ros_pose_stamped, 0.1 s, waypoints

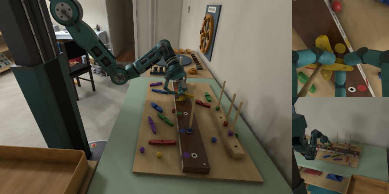R 556 27 71, 17 -11 -98, -54 82 -18, 18, tips 0 -18 136, 13 8 135, -16 9 136. Base. Camera 476 -694 476, -10 85 -51, 99 11 -1
pose: {position: {x: 0.5562, y: 0.0269, z: 0.0712}, orientation: {x: -0.286, y: 0.953, z: -0.076, w: 0.064}}
gripper: {position: 0.0179}
thumb: {thumb_x: 0.0000, thumb_y: -0.0177, thumb_z: 0.1359}
index: {index_x: 0.0131, index_y: 0.0076, index_z: 0.1355}
middle: {middle_x: -0.0164, middle_y: 0.0095, middle_z: 0.1362}
base: {forward: 0.0000, left: 0.0000, turn_left: 0.000}

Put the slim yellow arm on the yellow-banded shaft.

pose: {position: {x: 0.5562, y: 0.0269, z: 0.0692}, orientation: {x: -0.286, y: 0.953, z: -0.076, w: 0.065}}
gripper: {position: 0.0036}
thumb: {thumb_x: 0.0000, thumb_y: -0.0171, thumb_z: 0.1355}
index: {index_x: 0.0110, index_y: 0.0085, index_z: 0.1349}
middle: {middle_x: -0.0119, middle_y: 0.0078, middle_z: 0.1339}
base: {forward: 0.0001, left: 0.0000, turn_left: -0.001}
